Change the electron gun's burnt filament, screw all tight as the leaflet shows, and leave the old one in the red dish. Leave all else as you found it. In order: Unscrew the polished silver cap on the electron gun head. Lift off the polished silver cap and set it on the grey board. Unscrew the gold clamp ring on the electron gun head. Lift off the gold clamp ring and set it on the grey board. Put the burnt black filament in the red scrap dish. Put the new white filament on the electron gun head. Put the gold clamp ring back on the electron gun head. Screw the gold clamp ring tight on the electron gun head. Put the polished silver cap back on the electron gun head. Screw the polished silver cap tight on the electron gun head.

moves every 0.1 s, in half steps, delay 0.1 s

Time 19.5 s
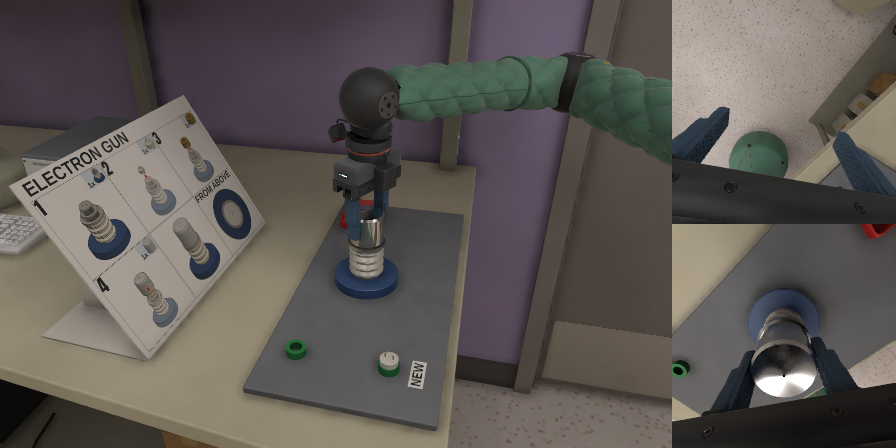C531 R509609437500600500560500580055e614568506 L428561297500600500490500600110e511557216

R501496498500386500500
R503496499500384500500
R503496499500382500500
R503496499500382500500
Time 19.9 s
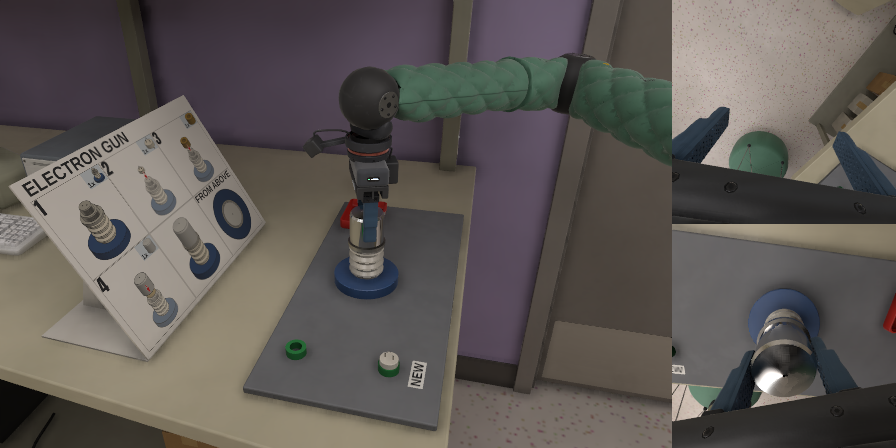C531 R509609437500600500492500600055e614568506 L428561297500600500490500600110e511557216

R503496499500382500500
R501496498500384500500
R501496498500386500500e488482501
R503496499500386500500
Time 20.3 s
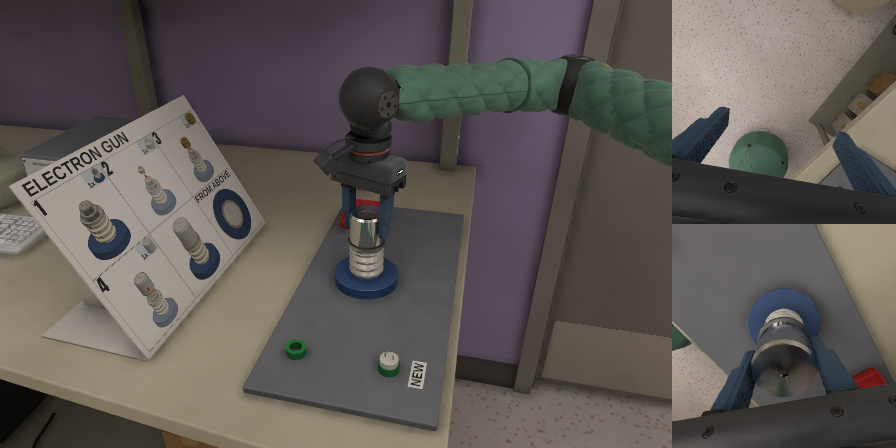C531 R509609437500600500414500551055e614569506 L428561297500600500490500600110e511557216

R503496499500382500500
R503496499500384500500
R503496499500384500500
R501496498500386500500
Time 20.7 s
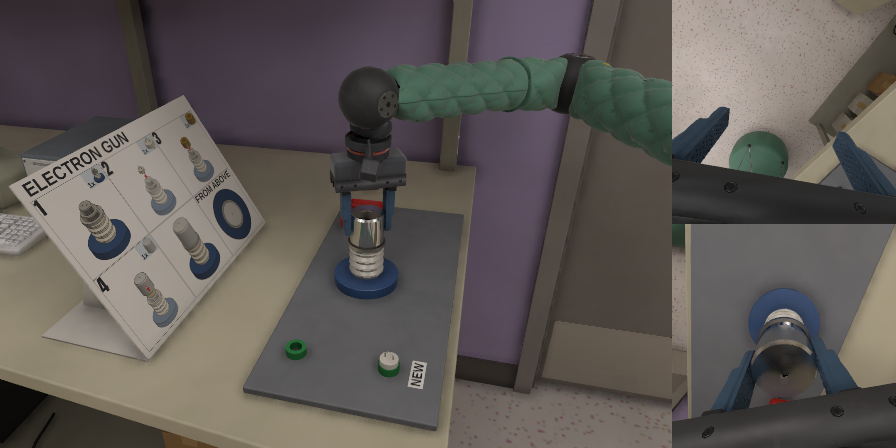C531 R509609437500600500405500470055e614568506 L428561297500600500490500600110e511557216

R501496498500382500500
R501496498500384500500
R501496498500392500500e491484500 Le499502515
R501496498500430500500
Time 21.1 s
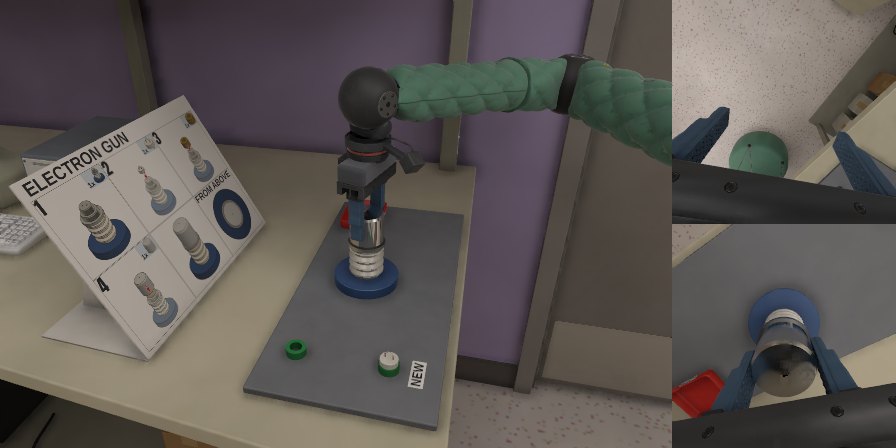C531 R509609437500600500458500409055e614568506 L428561297500600500490500600110e511557216

hold
hold
R501496498500500500500
hold
R501496498500500500515
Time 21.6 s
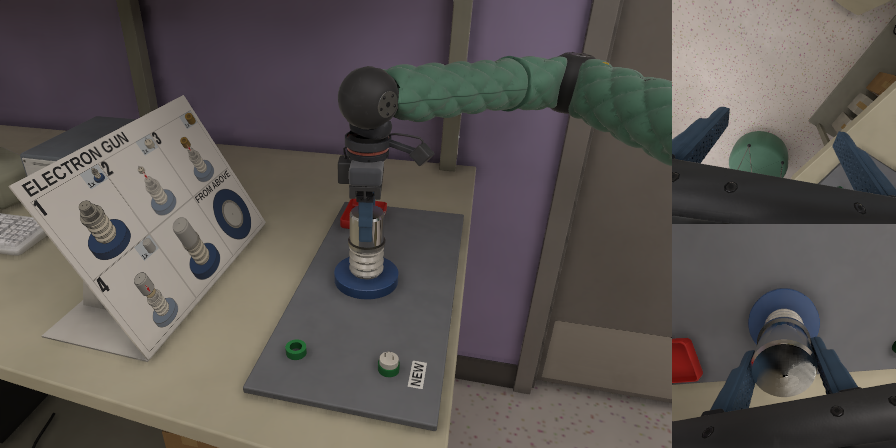C531 R509609437500600500488500401055e614568506 L428561297500600500490500600110e511557216

R501496498500502500510
hold
R503496499
hold
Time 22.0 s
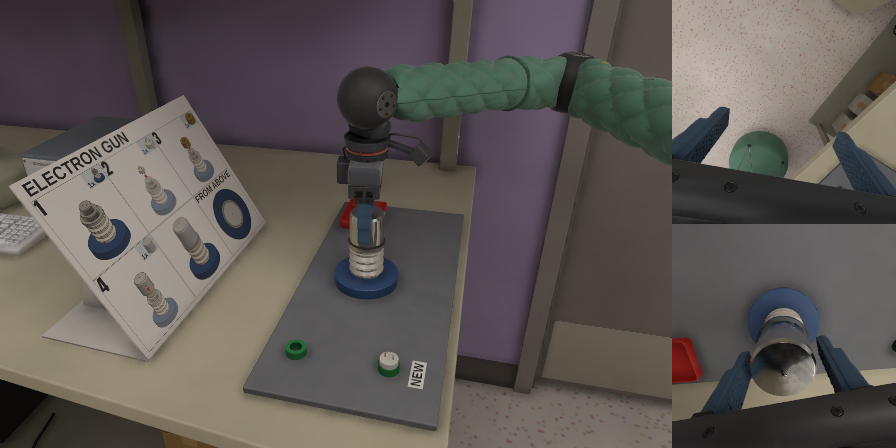C531 R509609437501600500487500401065e614568506 L428561297500600500490500600110e511557216

hold
R504496497500506500500
R503496499500546500500
R503496499500588500500
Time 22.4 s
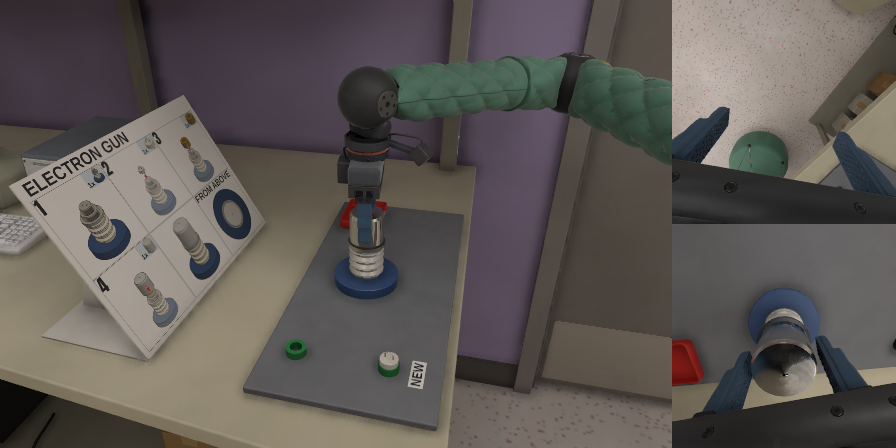C531 R509609437501600500482500402065e614568506 L428561297500600500490500600110e511557216

R501496498502610501500
R502498496502616501500
R502496496500616500500
R503496499500616500500e493488501
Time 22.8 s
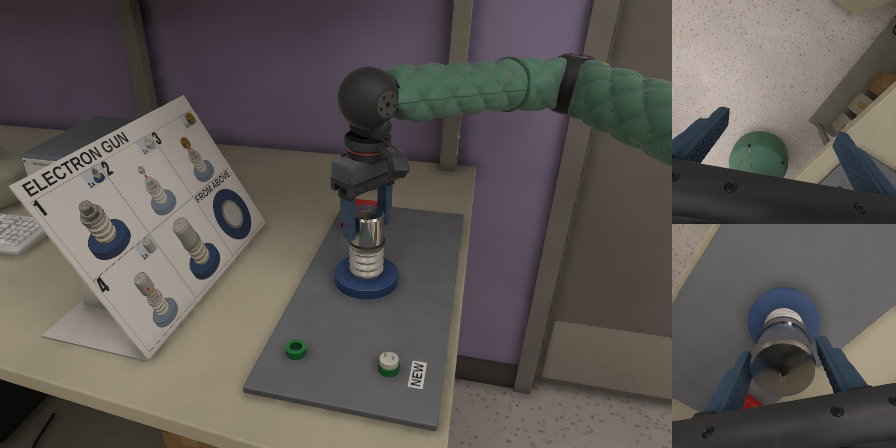C531 R509609437500600500418500443065e614568506 L428561297500600500490500600110e511557216

R503496499500616500500
R503498499500616500500
R503496499500618500500
R503496499500618500500
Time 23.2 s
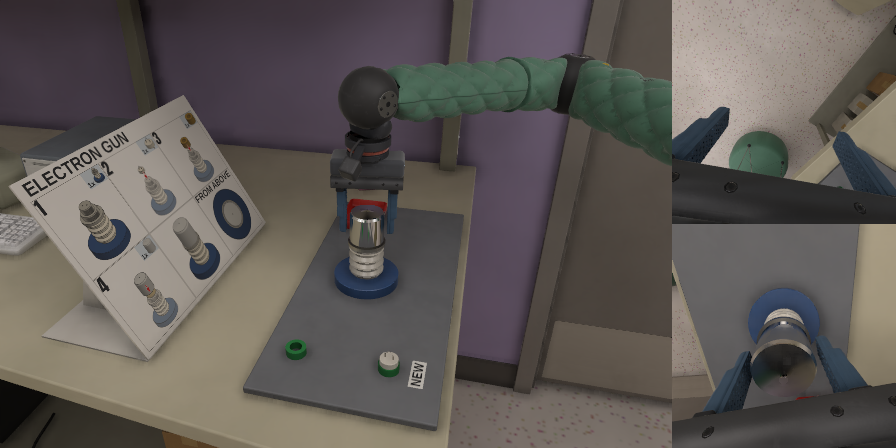C531 R509609437500600500403500522065e614568506 L428561297500600500490500600110e511557216

R501496498500618500500
R501496498500618500500e488482501
R504496497500616500500
R504496497500614500500
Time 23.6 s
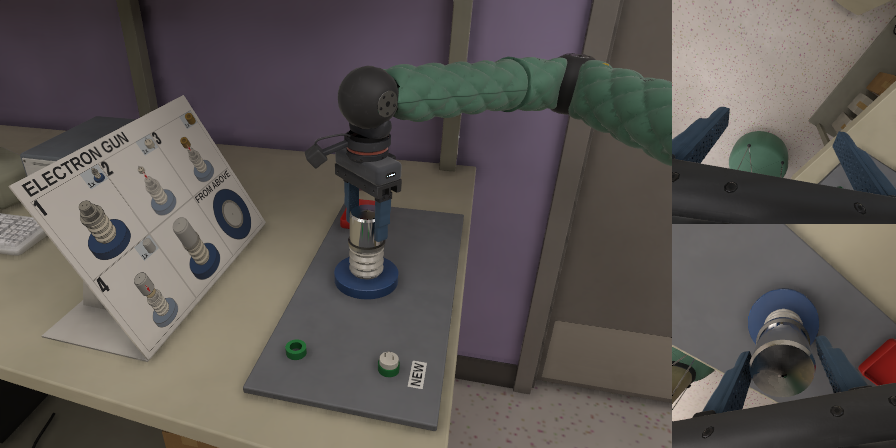C531 R509609437500600500453500588065e614568506 L428561297500600500490500600110e511557216

R503496499500614500500
R501496498500618500500
R501496498500618500500
R503496499500616500500
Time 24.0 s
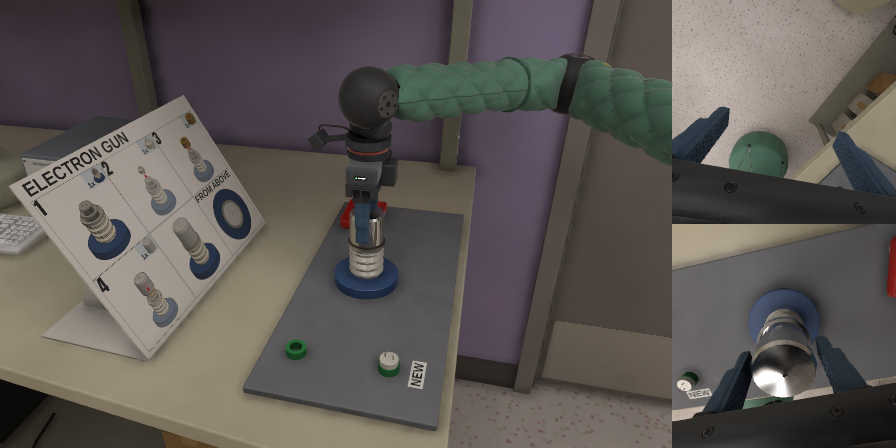C531 R509609437500600500534500594065e614568506 L428561297500600500490500600110e511557216

R503496499500614500500
R503496499500616500500e488484501
R502496496500614500500
R504498497500616500500
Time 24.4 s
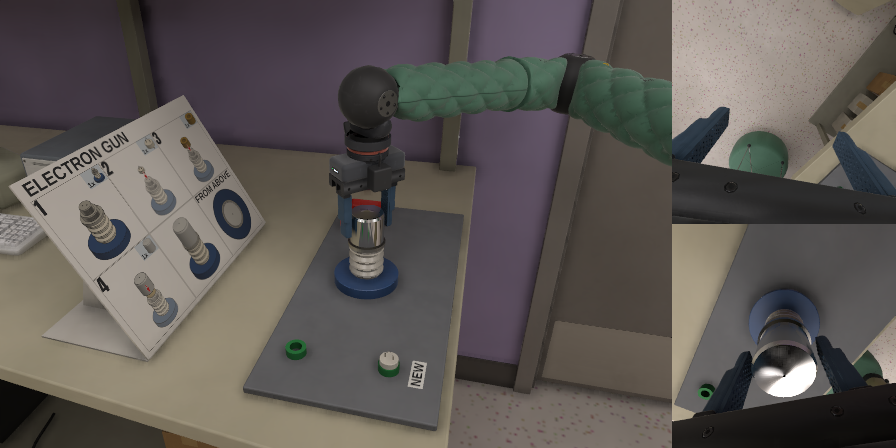C531 R509609437500600500592500539065e614568506 L428561297500600500490500600110e511557216

R501494498500616500500
R503496499500610500500
R503498499500568500500
R503498499500526500500
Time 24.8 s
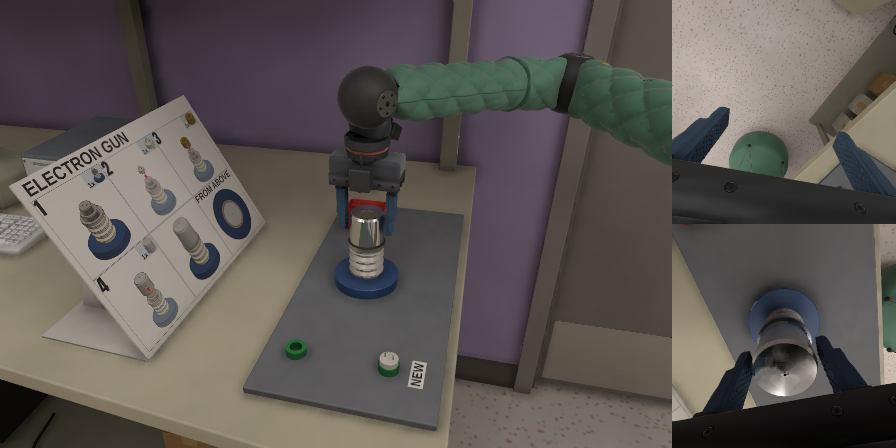C531 R509609437500600500595500469065e614568506 L428561297500600500490500600110e511557216

hold
R502494496502500501460
R502496496502500501460
R503496499500500500460
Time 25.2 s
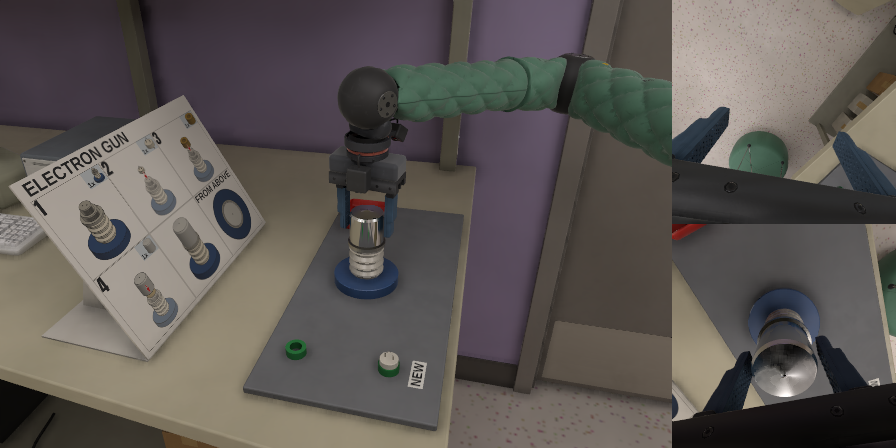C531 R509609437500600500591500458065e614568506 L428561297500600500490500600110e511557216

R503496499500498500460
R503496499500492500490
R503496499500454500490
R503496499500412500490
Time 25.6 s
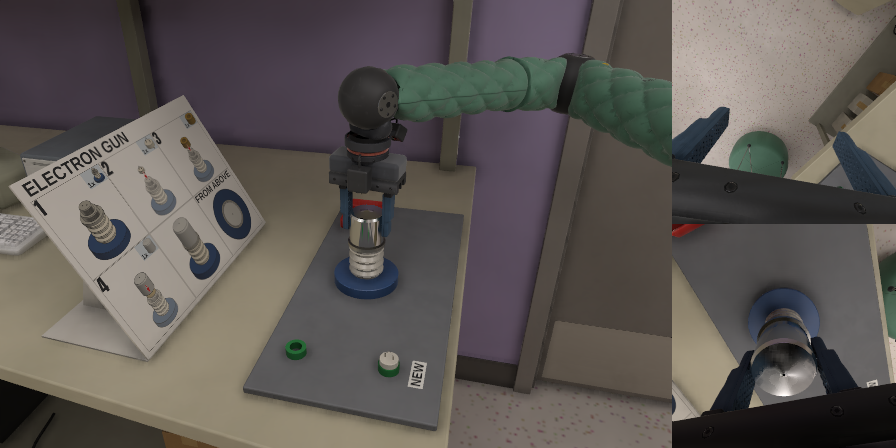C531 R509609437500600500591500460056e614568506 L428561297500600500490500600110e511557216

R502496501500390500500e490484502
R502496501500384500500
R502496501500382500500
R500496500500384500500
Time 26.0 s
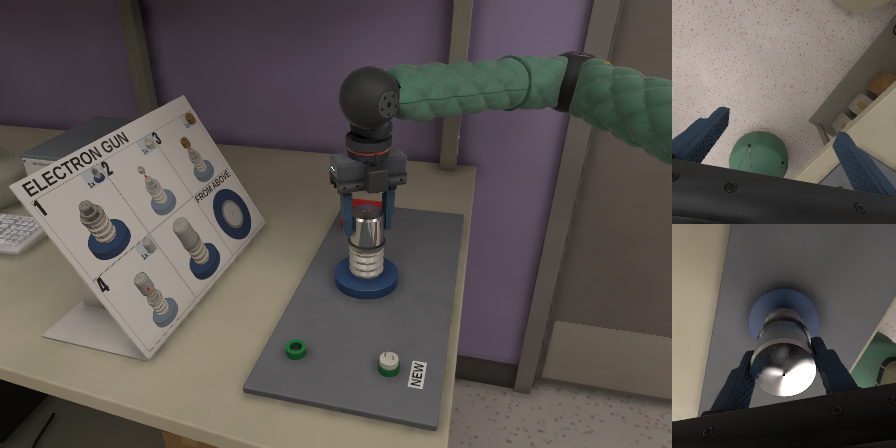C531 R509609437500600500592500540056e614568506 L428561297500600500490500600110e511557216

R500496500500384500500
R500496500500386500500
R500496500500386500500
R500496500500384500500
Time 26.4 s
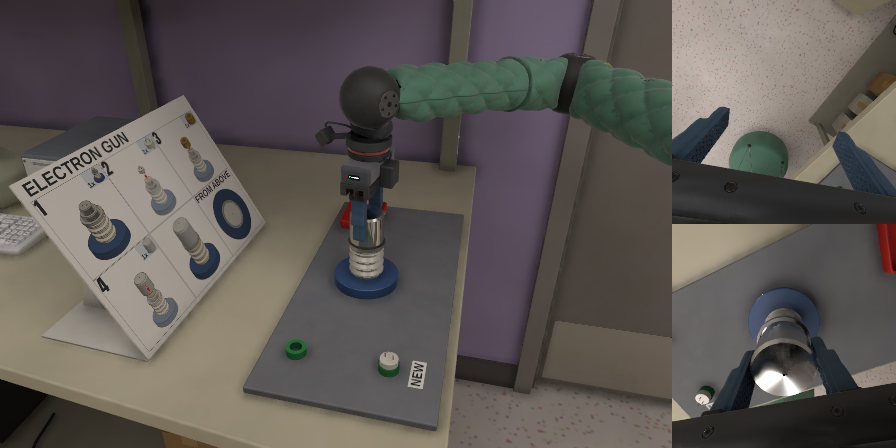C531 R509609437500600500533500594056e614568506 L428561297500600500490500600110e511557216

R500496500500382500500
R501496498500382500500
R501496498500384500500e488482501
R501496498500380500500
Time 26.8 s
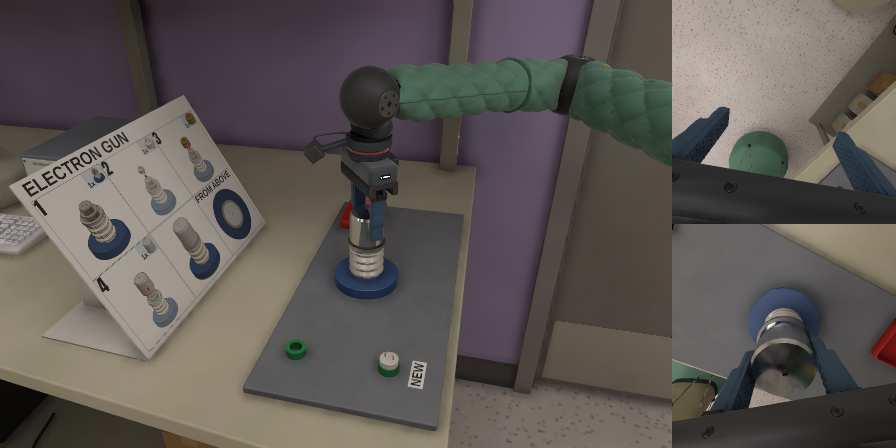C531 R509609437500600500452500588056e614569506 L428561297500600500490500600110e511557216

R501496498500384500500
R501496498500384500500
R501496498500382500500
R501496498500382500500
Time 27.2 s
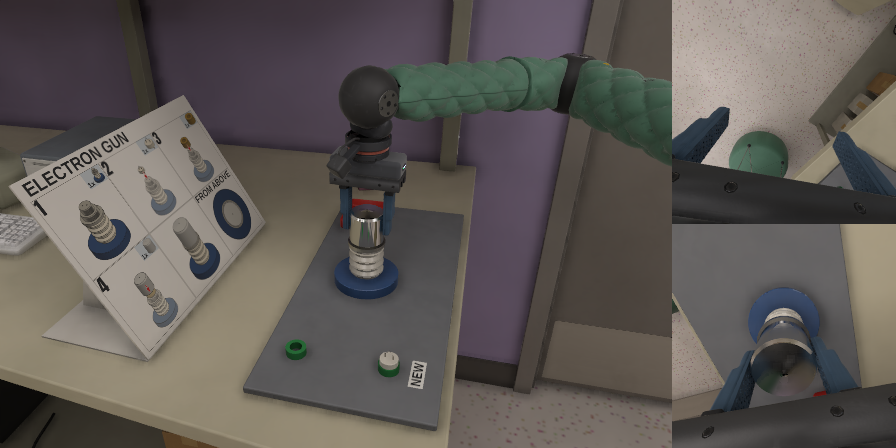C531 R509609437500600500403500523056e614568506 L428561297500600500490500600110e511557216

R501496498500384500500
R502496496500386500500
R502496496500386500500
R502496496500382500500e491482500 Le499502515
